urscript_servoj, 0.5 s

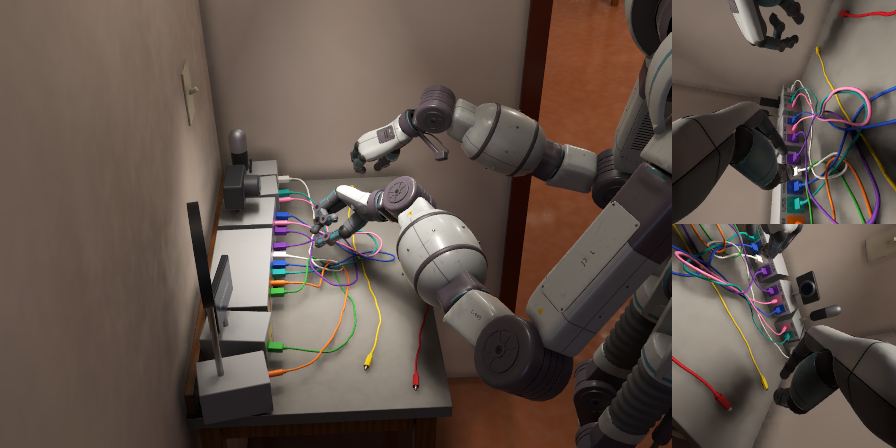R joints 9 14 3 114 3 -66 -33, 624 -362 99, 27 -51 -82, 90 43 4, 8, tips 21 38 153, 24 78 155, 9 54 93. L joints 39 22 -63 101 -14 -49 9, 686 -76 93, 71 22 -67, -48 85 -23, 7, tips 21 -39 153, 24 -78 154, 8 -54 93. Torso joints 563. Base. Camera 327 1274 1084, 19 -80 -57, -98 -21 -4
servoj([0.1580, 0.2473, 0.0494, 1.9921, 0.0552, -1.1442, -0.5815]) # right
rq_move(238) # right
set_thumb([0.021, 0.038, 0.153]) # right
set_index([0.024, 0.078, 0.155]) # right
set_middle([0.009, 0.054, 0.093]) # right
servoj([0.6880, 0.3889, -1.0957, 1.7588, -0.2464, -0.8625, 0.1501]) # left
rq_move(241) # left
set_thumb([0.021, -0.039, 0.153]) # left
set_index([0.024, -0.078, 0.154]) # left
set_middle([0.008, -0.054, 0.093]) # left
set_torso([0.563])
set_base([0.000, 0.000, 0.0000])

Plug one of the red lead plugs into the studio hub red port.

servoj([0.0992, 0.2138, 0.0350, 2.0395, -0.0803, -1.1138, -0.4731]) # right
rq_move(242) # right
set_thumb([0.021, 0.040, 0.153]) # right
set_index([0.024, 0.077, 0.155]) # right
servoj([0.5105, 0.4287, -0.9994, 1.9667, -0.4374, -1.2262, 0.2793]) # left
set_index([0.025, -0.078, 0.154]) # left
set_base([0.000, 0.000, 0.0002])
